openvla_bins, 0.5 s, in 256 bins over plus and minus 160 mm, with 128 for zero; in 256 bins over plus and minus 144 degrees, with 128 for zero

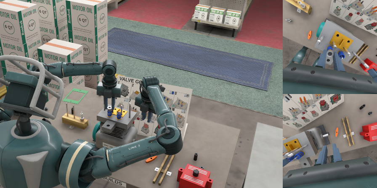R 24 112 1505, -6 75 66, 86 38 -35, 18. L -151 60 1556, -5 84 54, 99 12 -9, 22. Base. Camera 1165, 5 -84 -54

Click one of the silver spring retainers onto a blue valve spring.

128 128 128 128 128 128 41 127 139 135 128 128 128 0 128 128 128
